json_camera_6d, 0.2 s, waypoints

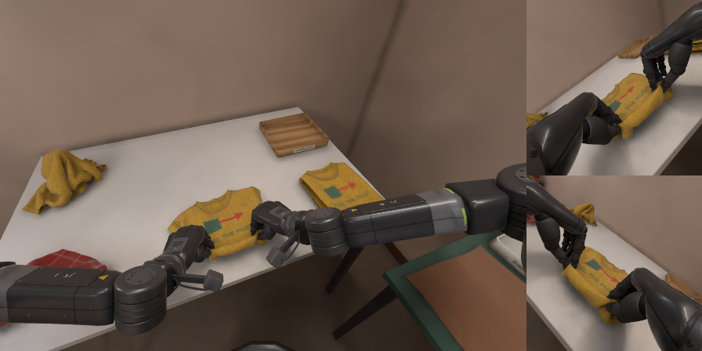R -15 149 581, -29 60 74, -60 -72 35, 0, tips 15 39 125, 22 52 126, 1 51 125, -12 47 121, -28 49 109. L -137 183 549, 17 49 86, 4 87 -50, 0, tips 15 -43 124, 23 -54 127, 3 -50 125, -13 -47 122, -27 -49 109. Base. Head 0 42. Camera 1348, 0 -69 -72
{"right": {"position": [-0.015, 0.149, 0.581], "rotation": [-0.745, 0.349, -0.569, -0.603, -0.716, 0.350], "gripper": 0.000, "thumb": [0.015, 0.039, 0.125], "index": [0.022, 0.052, 0.126], "middle": [0.001, 0.051, 0.125], "ring": [-0.012, 0.047, 0.121], "little": [-0.028, 0.049, 0.109]}, "left": {"position": [-0.137, 0.183, 0.549], "rotation": [0.985, -0.116, -0.126, 0.038, 0.866, -0.498], "gripper": 0.000, "thumb": [0.015, -0.043, 0.124], "index": [0.023, -0.054, 0.127], "middle": [0.003, -0.050, 0.125], "ring": [-0.013, -0.047, 0.122], "little": [-0.027, -0.049, 0.109]}, "base": [0.000, 0.000, 0.000], "head": [0.000, 0.732]}

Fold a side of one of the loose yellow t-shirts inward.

{"right": {"position": [-0.014, 0.149, 0.581], "rotation": [-0.745, 0.350, -0.568, -0.604, -0.715, 0.352], "gripper": 0.000, "thumb": [0.020, 0.076, 0.105], "index": [0.019, 0.031, 0.116], "middle": [0.004, 0.042, 0.120], "ring": [-0.013, 0.049, 0.122], "little": [-0.029, 0.051, 0.110]}, "left": {"position": [-0.137, 0.183, 0.549], "rotation": [0.985, -0.116, -0.126, 0.038, 0.866, -0.499], "gripper": 0.000, "thumb": [0.020, -0.079, 0.104], "index": [0.019, -0.030, 0.116], "middle": [0.005, -0.042, 0.120], "ring": [-0.013, -0.049, 0.122], "little": [-0.028, -0.051, 0.110]}, "base": [0.000, 0.000, 0.000], "head": [-0.003, 0.731]}
